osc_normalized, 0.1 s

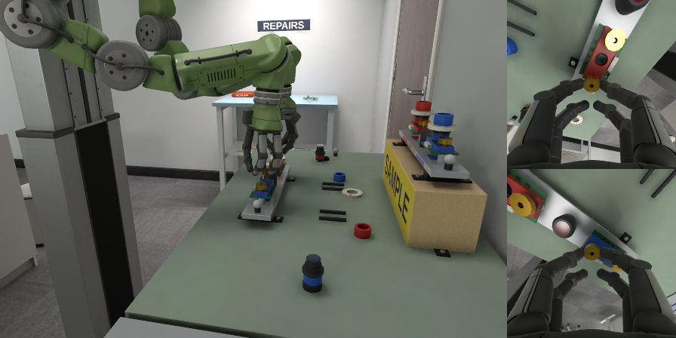R 426 -62 100, -9 -9 -99, 61 -80 1, 20, tips 18 -17 147, 18 19 147, -18 16 146, -18 -14 146. L 435 133 99, -7 12 -99, -92 -40 2, 19, tips 18 17 146, 18 -17 147, -18 -11 144, -18 11 144. Base. Camera 589 -826 366, -22 92 -33, 97 22 -2

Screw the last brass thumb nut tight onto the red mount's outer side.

[0.000, 0.000, 0.000, 0.000, 0.000, 0.000, 0.92, 0.000, 0.000, 0.000, 0.000, 0.000, 0.000, 0.000, 0.000, 0.000, 0.000, 0.000, 0.000, 0.000, 0.000, 0.000, 0.000, 0.000, 0.000, 0.94, 0.000, 0.013, 0.003, 0.000, -0.006, 0.006, 0.000, -0.007, 0.007, 0.000, 0.007, 0.007, 0.000, 0.000, 0.000]
